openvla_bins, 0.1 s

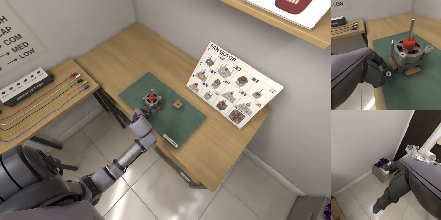R 430 385 463, 12 14 98, 94 32 -16, 96, tips 15 -12 123, 26 105 124, 5 106 125, -16 106 122, -40 102 103. L -106 31 875, 36 17 92, 74 55 -39, 3, tips 15 -34 124, 22 -60 126, 5 -44 67, -12 -41 59, -27 -39 54. Base. Head 43 63. Camera 833, 0 -45 -89

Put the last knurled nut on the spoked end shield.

128 128 128 128 128 128 255 128 128 128 128 128 128 128 128 128 128 128 128 128 128 128 128 126 124 128 128 128 0 128 128 128 128 128 128 128 129 129 128 128 129 128 128 128 128 128 128 128 128
